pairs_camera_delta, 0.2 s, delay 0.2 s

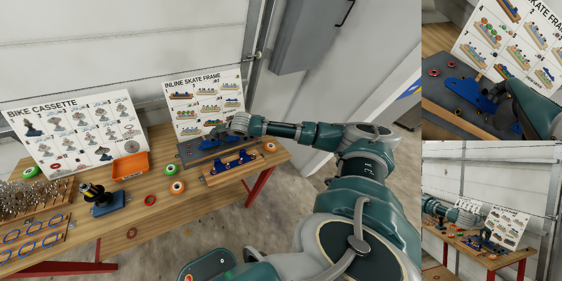R 47 3 708, -6 67 74, -38 -70 61, 28, tips 15 25 124, 23 67 125, 6 67 125, -10 41 58, -21 41 53. Base. Head -23 48. Camera 567, 0 -67 -74

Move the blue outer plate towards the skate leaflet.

position x=-1 y=-12 z=-14 rotation rx=+0.7 ry=+2.4 rz=-2.1 grip=-15 thumb thumb_x=+1 thumb_y=+12 thumb_z=-3 index index_x=+0 index_y=-4 index_z=-1 middle middle_x=-1 middle_y=-5 middle_z=-2 ring ring_x=-1 ring_y=+1 ring_z=-2 little little_x=+0 little_y=+0 little_z=+0 | base forward=+0 left=+0 turn_left=+0.0 | head pan=+0.1 tilt=+0.0
